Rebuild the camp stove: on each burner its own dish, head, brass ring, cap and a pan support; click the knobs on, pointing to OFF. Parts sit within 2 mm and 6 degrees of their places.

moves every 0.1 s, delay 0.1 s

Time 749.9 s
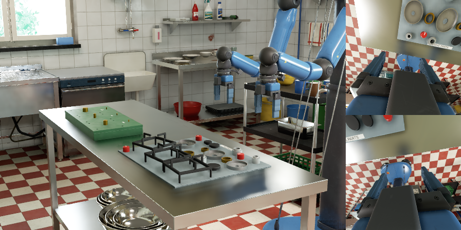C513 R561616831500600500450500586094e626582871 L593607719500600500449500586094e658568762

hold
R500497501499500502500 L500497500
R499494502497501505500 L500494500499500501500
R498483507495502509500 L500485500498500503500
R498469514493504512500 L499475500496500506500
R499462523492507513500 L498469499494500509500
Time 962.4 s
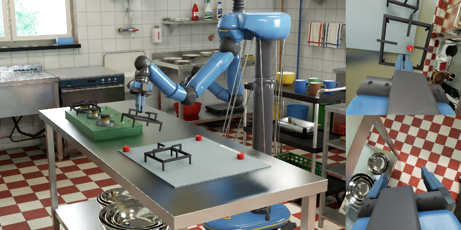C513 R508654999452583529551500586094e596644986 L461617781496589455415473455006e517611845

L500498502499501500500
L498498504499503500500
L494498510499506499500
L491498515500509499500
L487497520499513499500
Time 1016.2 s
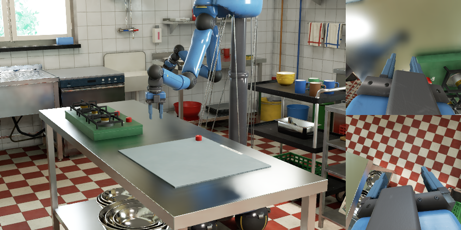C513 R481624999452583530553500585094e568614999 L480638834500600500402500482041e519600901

L549500472500501500500
L548500472500502500500
L548500473
L548499473500501499500
L548500473500501499500
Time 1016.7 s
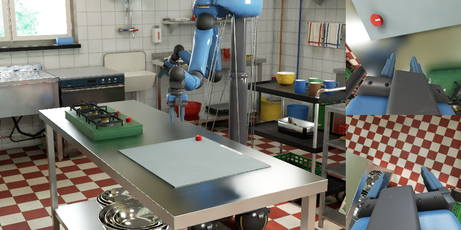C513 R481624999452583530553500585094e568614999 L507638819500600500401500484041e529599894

L546501473499502500500
L541507477
L533513482500501500500
L521521489
L511524494
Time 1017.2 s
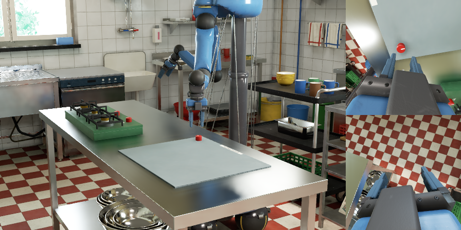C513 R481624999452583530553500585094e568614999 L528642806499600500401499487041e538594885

L504518498
L500509499
L499504500
hold
hold
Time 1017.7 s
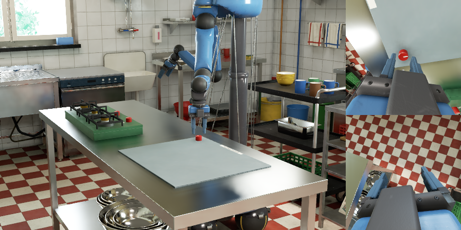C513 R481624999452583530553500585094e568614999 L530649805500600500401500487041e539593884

hold
L500503500
L499507501
L499510501
L500510500
L500509500
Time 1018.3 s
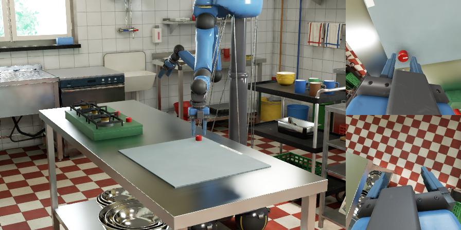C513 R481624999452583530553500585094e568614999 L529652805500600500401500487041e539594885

L500507500
L500505500
L500503500
hold
hold
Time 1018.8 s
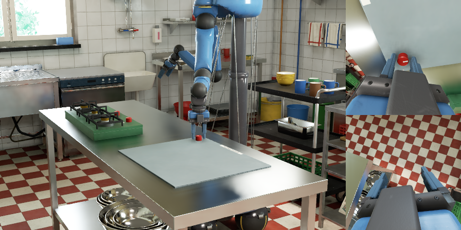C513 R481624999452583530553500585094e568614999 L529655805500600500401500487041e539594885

L500500500500500500460
hold
hold
hold
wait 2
L500498500
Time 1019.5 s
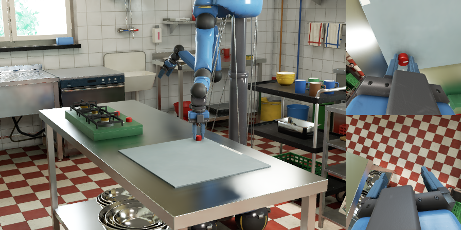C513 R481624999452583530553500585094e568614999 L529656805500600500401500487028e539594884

L500494501
L498487502
L493475507499500500500
L486464514498500500500
L478462521496501500500
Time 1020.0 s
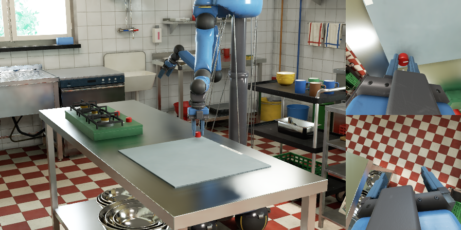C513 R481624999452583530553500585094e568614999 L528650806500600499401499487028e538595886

L471466527495501501500
L465478533495500502500
L462489536495500502500
L461497537497501502500
L460500538498501503500
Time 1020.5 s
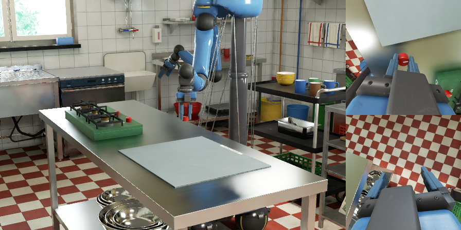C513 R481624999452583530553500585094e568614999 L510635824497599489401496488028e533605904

L460500538
L461500538499500502500
L461500538500501503500
L461500538
L461500538501500502500
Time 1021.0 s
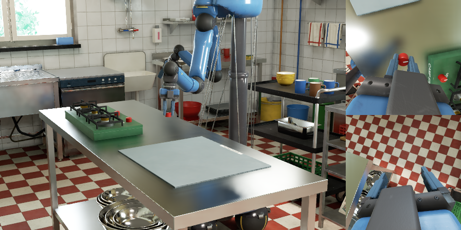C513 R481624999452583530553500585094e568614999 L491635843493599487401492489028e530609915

L461500538501500502500
L461500538501501503500
L461500539502501502500
L461500539502501502500
L461500538502501502500
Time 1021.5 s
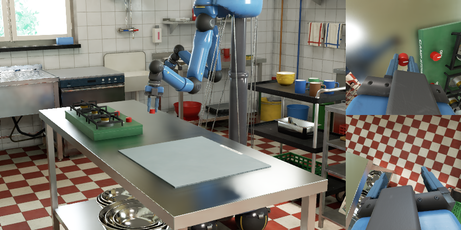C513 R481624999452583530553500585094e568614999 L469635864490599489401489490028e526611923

L461500538502501502500
L461499538502500501500
L462499538503500501500
L462500538503501501500
L462500538
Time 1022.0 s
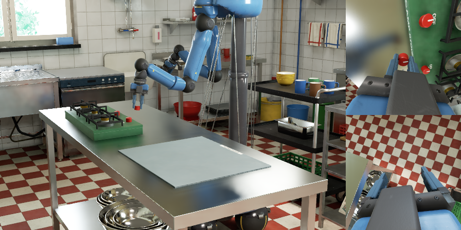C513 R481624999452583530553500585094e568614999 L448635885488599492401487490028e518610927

L462500539502501500500
L462499539503501499500
L462499538503500498500
L462499538502500498500
L462500538502501497500
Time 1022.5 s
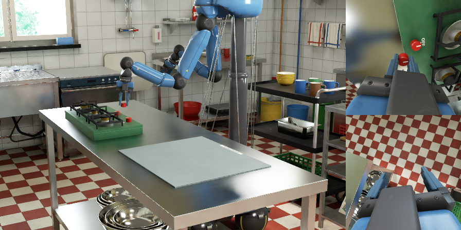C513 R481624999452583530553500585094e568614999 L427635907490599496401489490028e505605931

L464500538502501496500
L465499536502500496500
L469499532502500496500
L474499527501500496500
L480499521
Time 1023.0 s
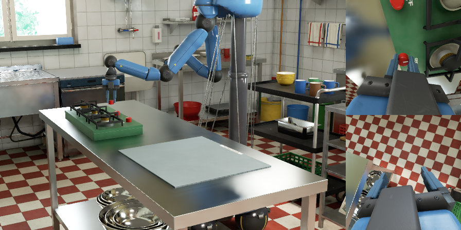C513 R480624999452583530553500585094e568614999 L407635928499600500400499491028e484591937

L486499515
L492500509
L496500504
L498502501
L499503500
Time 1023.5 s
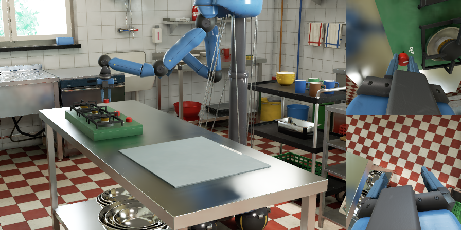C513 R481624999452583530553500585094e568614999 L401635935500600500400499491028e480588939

L500503500
hold
hold
hold
hold
L501504500
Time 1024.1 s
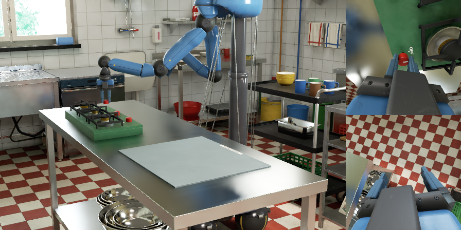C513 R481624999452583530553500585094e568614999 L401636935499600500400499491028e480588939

L502508501500501499500
L501510501
L500509500
L500507500
L501505500
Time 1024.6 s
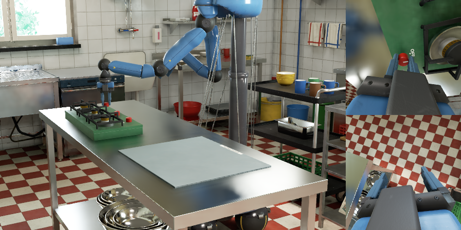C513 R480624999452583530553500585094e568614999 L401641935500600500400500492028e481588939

L500505500
L500505500
hold
L500501500
hold
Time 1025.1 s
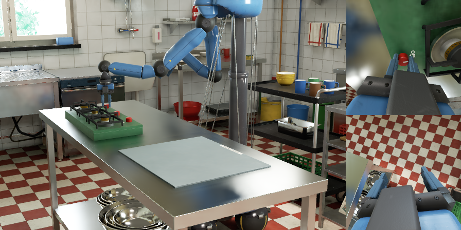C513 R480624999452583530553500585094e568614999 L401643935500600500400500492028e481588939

hold
L500502500
L501507500
L501511500
L501513500
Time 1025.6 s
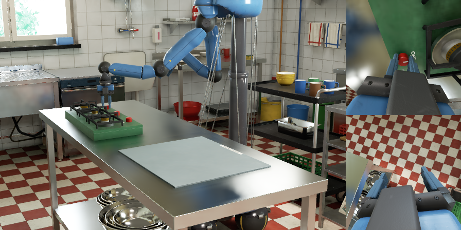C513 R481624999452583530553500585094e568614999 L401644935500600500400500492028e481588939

L502518500
L502522500
L502522500
hold
hold
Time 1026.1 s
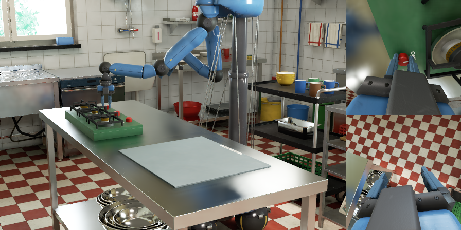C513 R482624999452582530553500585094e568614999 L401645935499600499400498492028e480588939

L502515500
L502507500
L501502500
L501498500501500499500
L501497500
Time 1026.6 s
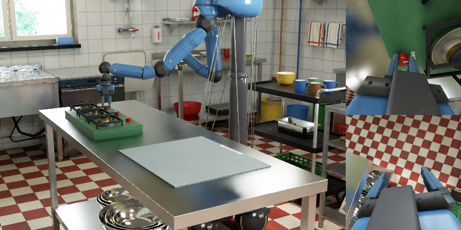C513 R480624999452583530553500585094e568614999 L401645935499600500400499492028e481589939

hold
hold
L501498500
L501499500500500499513
hold
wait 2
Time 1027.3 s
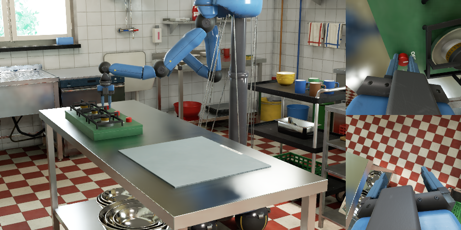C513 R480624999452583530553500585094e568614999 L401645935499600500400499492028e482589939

hold
hold
hold
L500496500
L500490500500500500540
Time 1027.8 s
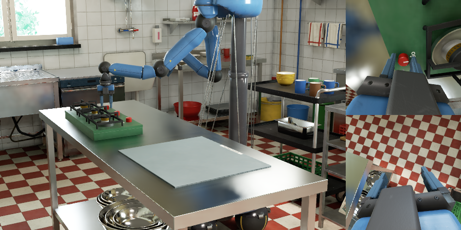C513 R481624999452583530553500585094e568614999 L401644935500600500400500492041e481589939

L502478501500500502540
L505467501500500505539
L511462501500500510500
L519461501499500513500
L527462501499500514500
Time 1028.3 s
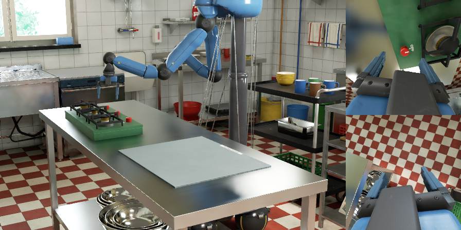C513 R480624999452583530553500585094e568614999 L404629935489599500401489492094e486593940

L532464502499500515500
L536470503499500514500
L539477503499500513500
L542486503499500511500
L544493503499500509500
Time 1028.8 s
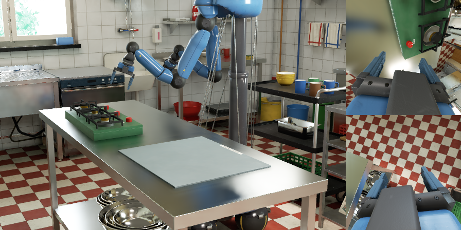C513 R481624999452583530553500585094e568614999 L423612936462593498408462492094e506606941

L539498502500500507500
L531500502
L520501501500500501500
L510501501
hold
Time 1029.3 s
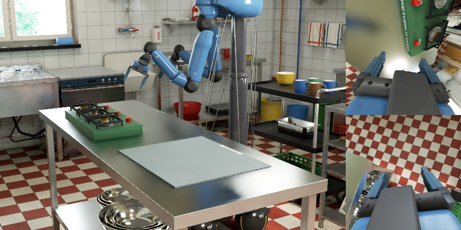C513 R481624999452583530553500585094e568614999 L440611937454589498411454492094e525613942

hold
L500500500
hold
hold
hold
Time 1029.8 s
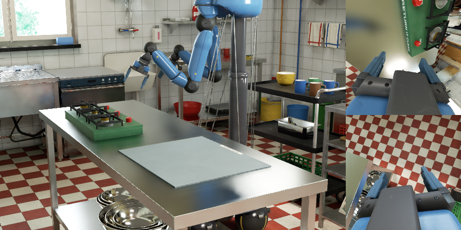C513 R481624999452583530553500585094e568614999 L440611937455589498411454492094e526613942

hold
hold
hold
hold
hold
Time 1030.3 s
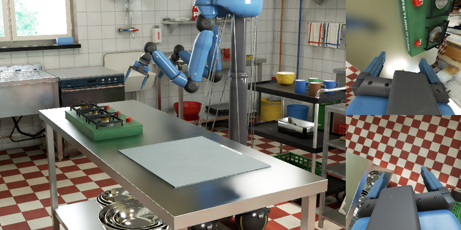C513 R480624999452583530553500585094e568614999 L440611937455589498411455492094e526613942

done
